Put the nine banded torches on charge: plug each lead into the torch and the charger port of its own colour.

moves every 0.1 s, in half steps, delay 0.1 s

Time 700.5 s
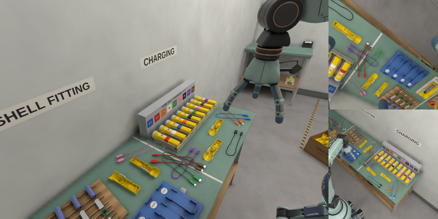C532 R566569361500600500451500413142t500418647i571541647m429541647e651499349

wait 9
R502502504500502500500t500501500i499500500m501500500
R506514521502510496500t500512500i490494500m510494500
R514528540503520490500
R522542560505530486500t500510499i491495499m509495499
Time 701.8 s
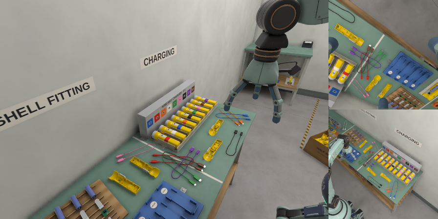C532 R567572364503600501446502416133t500426647i564537647m436537647e651499350

R531550573507536485500t500507499i491495499m509495499
R542556582508542481500t500506500i490494500m510495500
R552558585508546479500t500505500i490494500m510494500
R560560586510548479500t500506500i489494500m511494500
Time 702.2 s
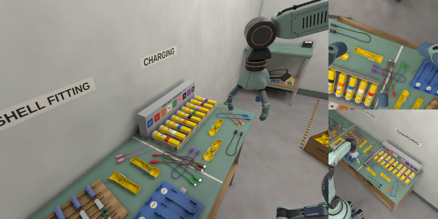C532 R575583381516599502425514435108t500436647i553530647m447531647e647501353

R564558583510546479500t500507500i490494500m510494500
R569554577510546477500t500508500i490494499m510494499
R575552573512546477500t500509500i490494495m510494495
R582550570512546477500t500509500i490494491m510494491
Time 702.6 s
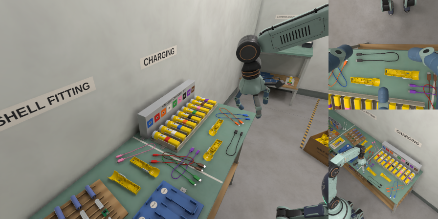C532 R593597401535594500410534471079t500446646i538522645m462522645e641505361

R586548564510544477500t500509500i488493488m512493488
R585542556510542479500t500512495i490494491m510494491
R578536546510536481500t500512491i490495495m510494495
R567530535508530483500t500512488i492495498m509495498
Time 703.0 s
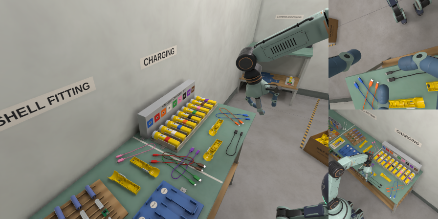C532 R610605412547588493412547500052t500458644i526515634m474515634e639507367

R556524527507524485500t500512491i490494499m510494499
R540516518505518488500t500509495i495497500m505497500
R527510511503512494500t500507498i496498500m504498500
Rt500505499i498499500m502499500
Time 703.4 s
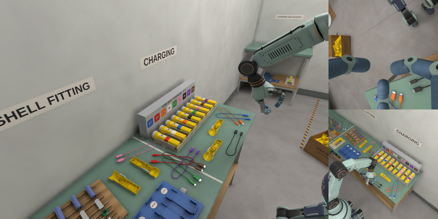C532 R621610417554583488419555517028t500473633i517510633m483510633e639510373

R504502500502500498500t500504500i498499500m502499500
R500500500t500507500
R498500500500500500500
Rt500502500
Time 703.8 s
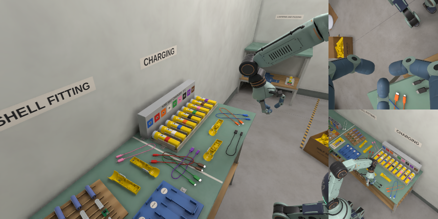C532 R622610417555583488419556518021t500480633i515509633m485509633e639510373

Rt500502498i495497497m505497497 B502497499
Rt500499500i499500500m501500500 B504493498
R500500502t500504498i495497497m505497497 B507487497
Rt500501501i502501501m498501501 B510482495
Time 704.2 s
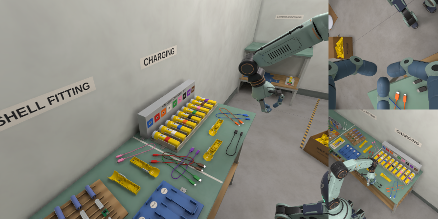C532 R622610420554583488419556518016t500481632i513507632m488507632e639510375

Rt500501501 B513478493
B515474493
Rm498501501 B517470492
B518467491
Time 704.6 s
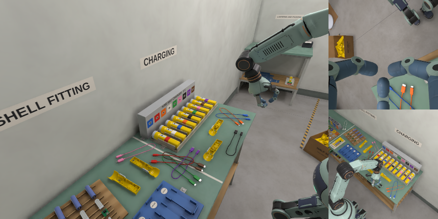C532 R624610435554583487419556520017t500483632i514508632m486508632e640510391

B519466490
B519465490
B520464490
B520464490
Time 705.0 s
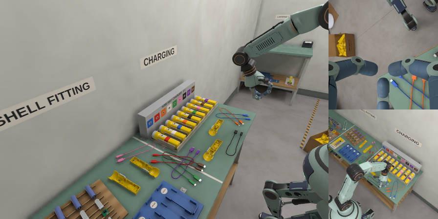C532 R626610452554583485420556522018t500483632i514508632m485508632e641510405

B520466490
B519467490
B517469491
B515473493
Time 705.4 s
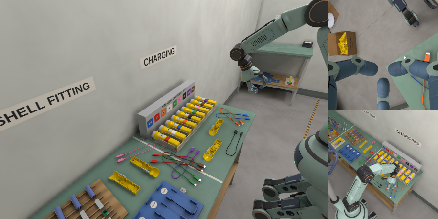C532 R630610471553583483421556525018t500483632i514508632m485508632e643510424

B513477494
B511481495
B508485496
B505491497
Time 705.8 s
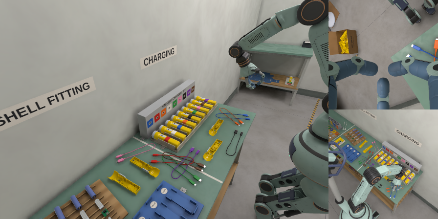C532 R632610484553583482421556526018t500483632i514508632m485508632e645510438

B502496498
hold
hold
hold
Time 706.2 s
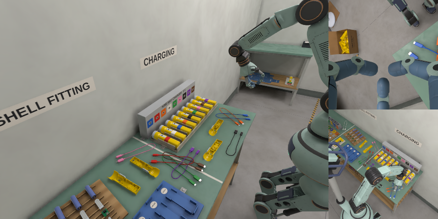C532 R633610484553583482421556527018t500483632i514508632m485508632e645510439

hold
R496524504
R493552507
R489576511
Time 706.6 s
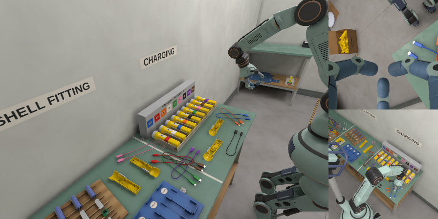C532 R632614485553583482421556527018t500483632i514508632m485508632e644511440

R487590513
R485604513
R485608513
R485604513
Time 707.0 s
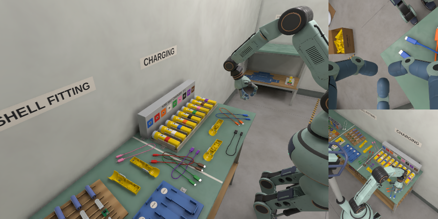C532 R629638488553583482422556526018t500483632i514508632m485508632e634524452

R487592513
R489578511
R491562509
R493544505
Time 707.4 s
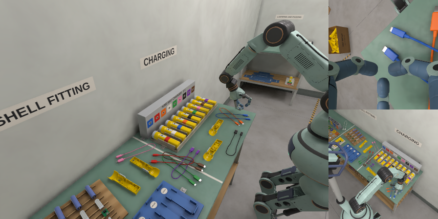C532 R627654490553583482422556526018t500483632i514508632m485508632e628533458

R496528504
R500514500
R500504500
hold
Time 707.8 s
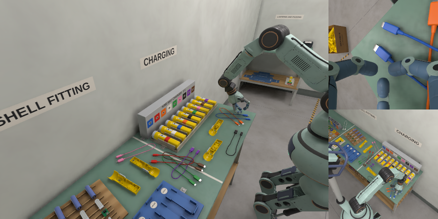C532 R626659491553583482422556527018t500483632i514508632m485508632e626538461

hold
R504506496
R507516493
R511524491500498502500
R511528489500496502500
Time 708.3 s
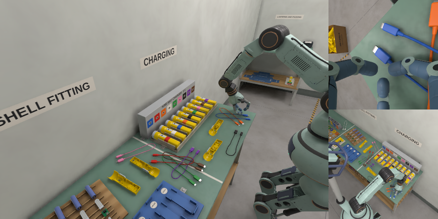C532 R627662490553583482421556526018t500483632i514508632m485508632e626539461

R509528493500496500500
R507524495500498500500
R502518498
R504520498
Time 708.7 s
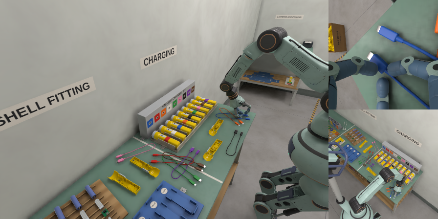C532 R628666489553583484420555525017t500483632i514507631m485507632e625541462

Ri501504502m500503501
Ri501505503m500505502
Rm500505503
Ri502507504m500506503
Rm499507503
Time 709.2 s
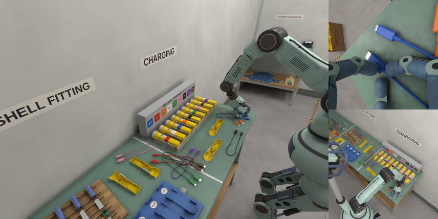C532 R628666489551584484419554525016t500483633i514504631m485505631e625541462

R504510496i502508504m499507503
R502504498i502509505m500508504
R496494500i502509504m500508503
R490486503i502508504m500507503
R490482503
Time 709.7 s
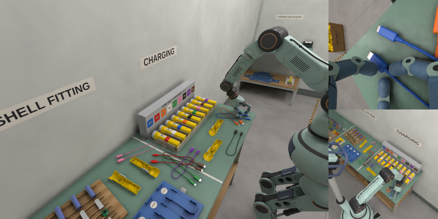C532 R628665489552584484420554525020t500483633i515511634m486511634e625540462

R494484501i500499499m500498499
R496488502i499495497m500496498
R496492502m500496498
hold
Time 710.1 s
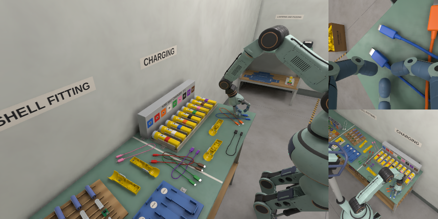C532 R626662489553583484420555525020t500483633i515511634m485510633e625539461

hold
Ri500499500
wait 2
R504504496500504500500
R509512495500506500500
R511518495500506500500
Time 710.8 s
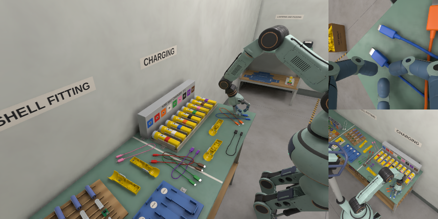C532 R626662489552583483421555526019t500483633i515509633m485509633e625539461

R508520497
R504516498
R500512498
R500508498
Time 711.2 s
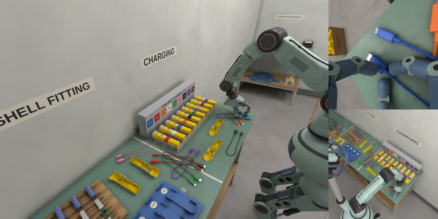C532 R628666488552583482421555528018t500483633i515508633m485508632e625541462

hold
hold
Rt500505500i496499500m504499500
hold
Rt500505500i495499500m505499500
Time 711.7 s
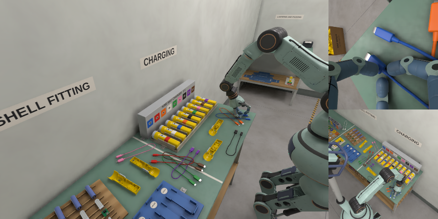C532 R628666488551584482421555528012t500487633i513505632m487506632e625541462

Rt500504500i496499501m504499501
Rt500504500i496499501m504499501
Rt500499500i500502500m505499500
Rt500501499i497500498m503500498
Rt500503498i494499496m505499496
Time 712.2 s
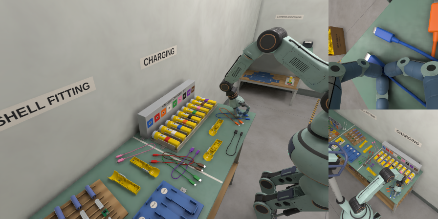C532 R628666488552584482421555528006t500489633i511504633m490504634e625541462

Ri495499497
R502504500i495498497
Rt500503499i494498497m505498497
Ri493497496m505498496
Rt500504498m506498495
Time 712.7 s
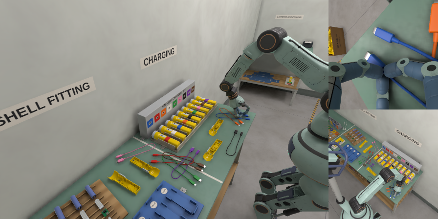C532 R628666488552584482421555528003t500491631i509504632m492504632e625541462

hold
R502502500t500504498i491497495m508497495
R502496500t500504498i491496494m508496494
R502488500t500505498i490496493m509496493
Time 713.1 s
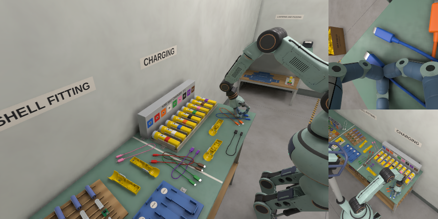C532 R628666488552584482421555528001t500493630i509503632m492504632e625541462

R500482500t500505497i490495492m510495492
R500476500t500506497i489495492m511495492
R500472500t500506496i488494491m511494491
R500472500
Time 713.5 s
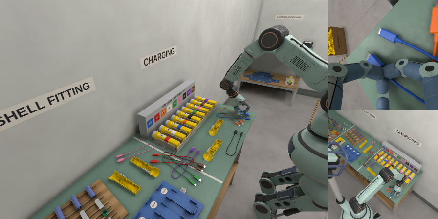C532 R628663488552583482421555528000t500493630i508504632m492504632e626539461

R500476500t500507496i487493490m513493490
R500484500t500506497i488494492m511494492
R500492500t500505497i490495493m509495493
Rt500505497m510495493
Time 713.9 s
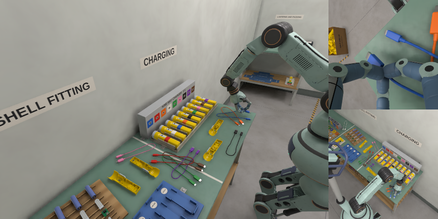C532 R628657488552584482421555528000t500494631i508504633m492504632e628535459

hold
hold
R499478494501492506500
R497454486505484513500
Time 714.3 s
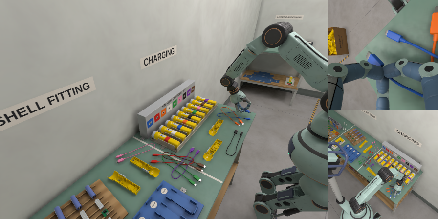C532 R628657488552583482421555528000t500493631i508503633m492504633e628535459

R498432480506476519500
R496416476504468524500
R490404475502458526500
R488400479502450524500i489495492m511495492
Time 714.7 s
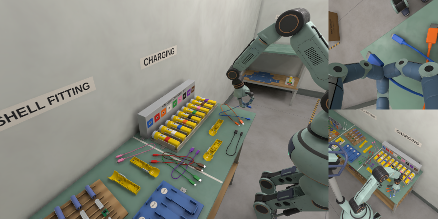C532 R627643485542591493411542514000t500493631i508503633m492504633e636519447

R486400483500444520500t500507496i488494491m512494491
R481398484496442516500t500508495i486493489m513493489
R477398488495440510500i486493488m514493488
R475402490497438506500t500508494
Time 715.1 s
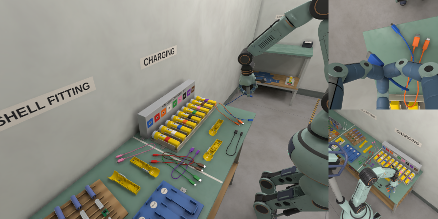C532 R623618480525597508408526470000t500494631i508504633m492504633e655501425

R475402492498438502500
R477398492500438498500
R478398494505438494500
R480398494507440493500
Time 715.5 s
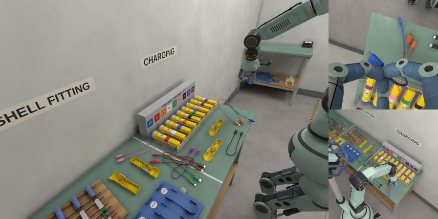C532 R618599479518597517428525435000t500494631i508504633m492504633e663498416

R484398496511444491500
R486398499515448491500
R488406499515456493500
R490414499515464495500
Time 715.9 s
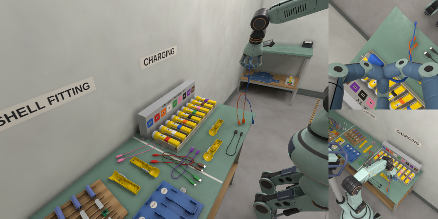C532 R614576478513594532464534413000t500494631i508504633m492504633e673496407

R492430499515474495500
R494446497512482497500
R494460499510488499500
R496474500506492499500t500507495i487494490m512494490
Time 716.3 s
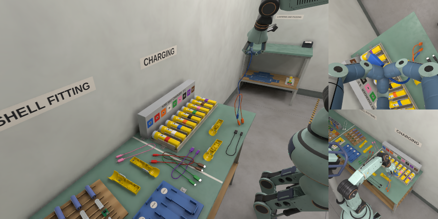C532 R612560478508590544485544412000t500494631i508504633m492504633e679495403

R498488500t500506496i489495492m510495492
R500496500
hold
hold
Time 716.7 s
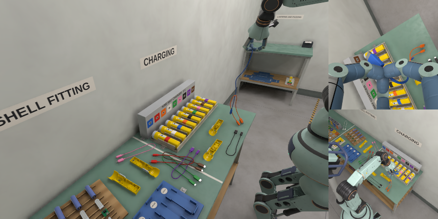C532 R611556478506588546488547412000t500494631i508504633m492504633e680495403

hold
hold
hold
hold
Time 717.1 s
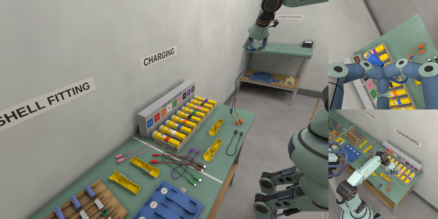C532 R611556478506588546488547412000t500494631i508504633m492504633e680495403

hold
hold
hold
hold
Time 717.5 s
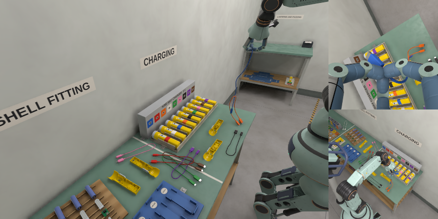C532 R611556478506588546488547412000t500494631i508504633m492504633e680495403

hold
hold
hold
hold
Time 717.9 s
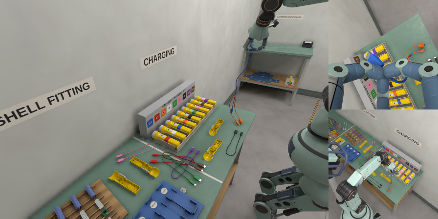C532 R611556478506588546488547412000t500494631i508504633m492504633e680495403

hold
hold
hold
hold
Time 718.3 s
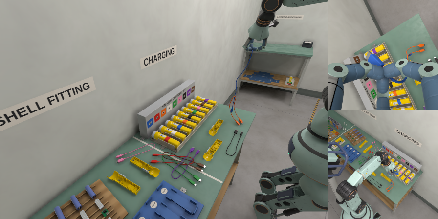C532 R611556478506588546488547412000t500494631i508504633m492504633e680495403

hold
hold
R493490509
R486480521
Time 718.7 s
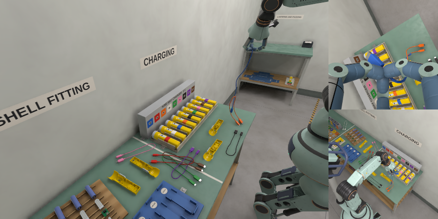C532 R611556478506588546488547412000t500494631i508504633m492504633e680495403

R479472530
R474464536
R470458541
R470454543
